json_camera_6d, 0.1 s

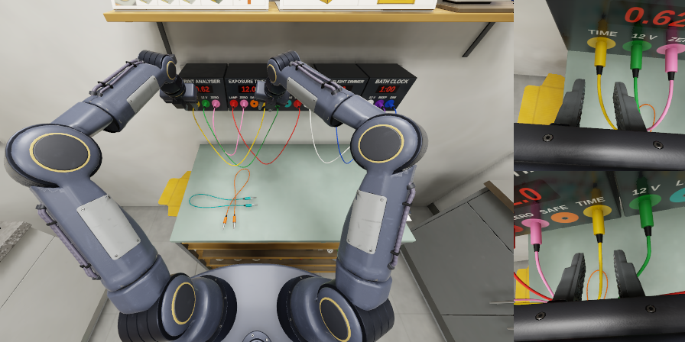R 34 -249 668, -16 9 98, 98 14 15, 30. L -259 -251 670, 0 9 100, 100 0 0, 30. Base. Head 0 50. Camera 739, 0 -64 -77
{"right": {"position": [0.034, -0.249, 0.668], "rotation": [0.126, -0.986, 0.108, 0.978, 0.141, 0.151], "gripper": 0.030}, "left": {"position": [-0.259, -0.251, 0.670], "rotation": [0.003, -0.996, 0.087, 1.000, 0.002, -0.002], "gripper": 0.030}, "base": [0.000, 0.000, 0.000], "head": [0.000, 0.871]}

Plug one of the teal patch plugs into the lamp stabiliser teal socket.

{"right": {"position": [0.035, -0.206, 0.632], "rotation": [0.145, -0.974, 0.175, 0.978, 0.167, 0.121], "gripper": 0.033}, "left": {"position": [-0.252, -0.209, 0.640], "rotation": [0.061, -0.995, 0.082, 0.997, 0.057, -0.048], "gripper": 0.030}, "base": [0.000, 0.000, 0.000], "head": [0.000, 0.871]}
